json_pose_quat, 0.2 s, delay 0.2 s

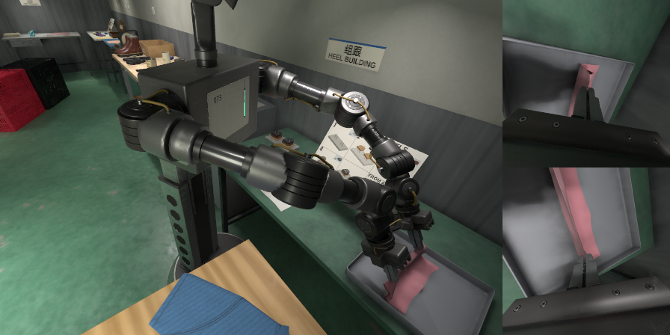R 723 -32 75, 52 -3 -85, 79 -37 49, 2. L 785 137 73, 55 -20 -81, 76 -28 58, 2. Base. Camera 545 -570 723, -41 70 -59, 85 52 3
{"right": {"position": [0.723, -0.032, 0.075], "rotation": [0.162, 0.799, 0.536, 0.217], "gripper": 0.002}, "left": {"position": [0.785, 0.137, 0.073], "rotation": [0.249, 0.781, 0.545, 0.176], "gripper": 0.002}, "base": [0.000, 0.000, 0.000]}

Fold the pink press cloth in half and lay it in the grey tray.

{"right": {"position": [0.673, -0.015, 0.036], "rotation": [0.112, 0.808, 0.550, 0.180], "gripper": 0.005}, "left": {"position": [0.736, 0.155, 0.035], "rotation": [0.166, 0.802, 0.562, 0.118], "gripper": 0.005}}
